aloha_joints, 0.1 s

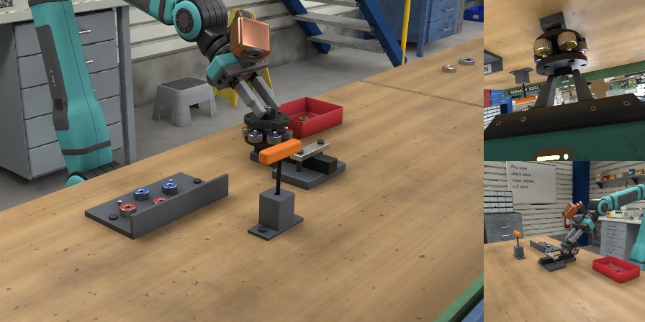R joints -2 -22 125 -1 27 1, 600 14 104, 77 2 -64, -2 100 0, 32. Camera 1378 -882 483, -63 68 -38, 73 69 1
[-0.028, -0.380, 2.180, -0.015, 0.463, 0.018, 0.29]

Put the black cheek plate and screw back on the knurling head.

[-0.028, -0.378, 2.184, -0.015, 0.456, 0.019, 0.20]
